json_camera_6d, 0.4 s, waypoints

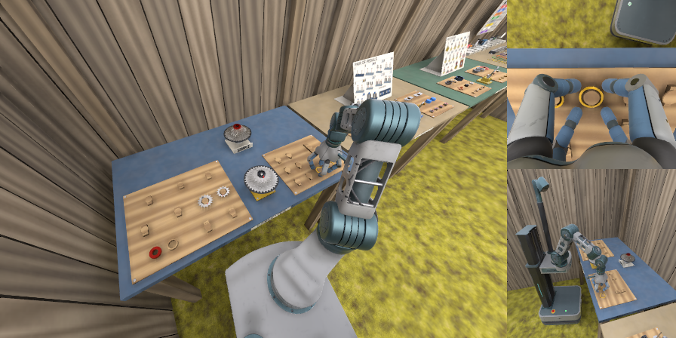R 329 -4 851, 0 65 76, -96 -21 17, 54, tips 0 -36 158, 37 0 158, 0 37 158, -37 0 158. Base. Camera 673, 0 -65 -76
{"arm": {"position": [0.329, -0.004, 0.851], "rotation": [-0.269, 0.735, -0.622, -0.963, -0.206, 0.173], "gripper": 0.054, "thumb": [0.000, -0.036, 0.158], "index": [0.037, 0.000, 0.158], "middle": [0.000, 0.037, 0.158], "ring": [-0.037, 0.000, 0.158]}, "base": [0.000, 0.000, 0.000]}

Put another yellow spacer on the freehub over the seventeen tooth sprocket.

{"arm": {"position": [0.329, 0.000, 0.857], "rotation": [-0.270, 0.737, -0.620, -0.963, -0.206, 0.173], "gripper": 0.054, "thumb": [0.000, -0.036, 0.158], "index": [0.037, 0.000, 0.158], "middle": [0.000, 0.036, 0.158], "ring": [-0.036, 0.000, 0.158]}, "base": [0.000, 0.000, 0.000]}
